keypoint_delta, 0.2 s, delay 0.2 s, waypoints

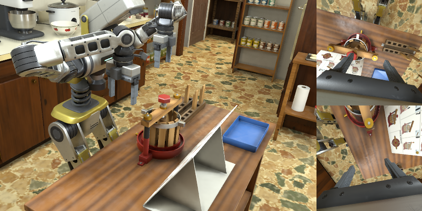R -92 444 966, 0 100 0, 82 0 -57, 87. L 47 402 1254, 0 100 0, 50 0 87, 87. Base. Camera 764, 3 44 90, 100 -7 0

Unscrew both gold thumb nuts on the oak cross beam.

R534518534510499493488499506 L525533500511501475490501523 B500500500
